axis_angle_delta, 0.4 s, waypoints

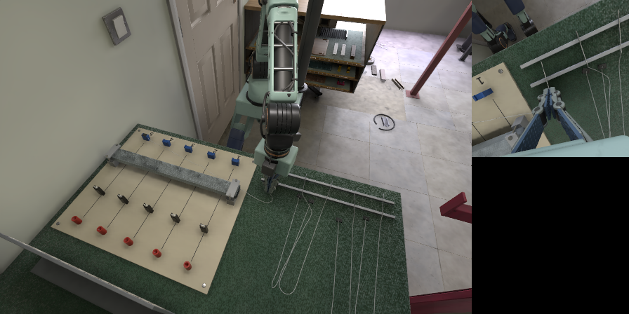R 493 157 27, 0 0 -100, 15 99 0, 0. Base. Camera 873 201 644, -58 -23 -78, -35 94 -2

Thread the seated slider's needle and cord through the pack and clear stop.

position: 0.2 -4.8 3.4; rotation: 0.00 -0.01 -1.00 17.7; gripper: 0.1
base: 0.0 0.0 0.0
